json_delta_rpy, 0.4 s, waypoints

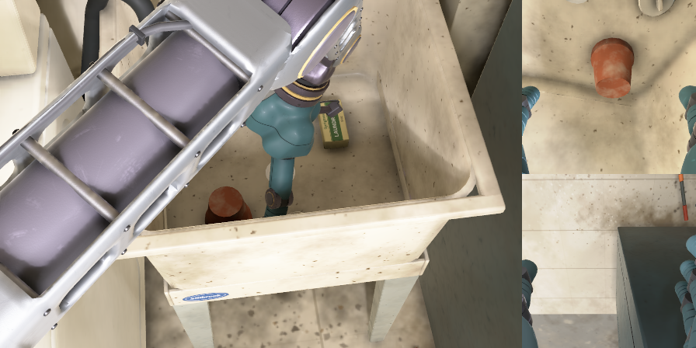R 651 45 265, 0 0 -100, 0 100 0, 202, tips 0 -119 232, 37 116 235, 0 116 235, -37 116 235. L 335 748 136, -41 -13 -90, 29 -96 0, 201, tips 0 116 232, 37 -164 207, 0 -113 235, -37 -164 207. Camera 332 169 1198, 3 48 -88, 99 -12 -3

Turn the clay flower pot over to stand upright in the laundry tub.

{"right": {"position": {"x": 0.2, "y": 0.1, "z": -0.1}, "rotation": {"roll": 0.0, "pitch": -0.1, "yaw": 0.0}}, "left": {"position": {"x": -6.1, "y": -6.8, "z": -22.2}, "grip": 0.84, "thumb": {"thumb_x": 0.0, "thumb_y": -14.4, "thumb_z": 0.1}, "index": {"index_x": 0.0, "index_y": 0.0, "index_z": 0.3}, "middle": {"middle_x": 0.0, "middle_y": 19.8, "middle_z": 0.1}, "ring": {"ring_x": 0.0, "ring_y": 0.0, "ring_z": 0.3}}}
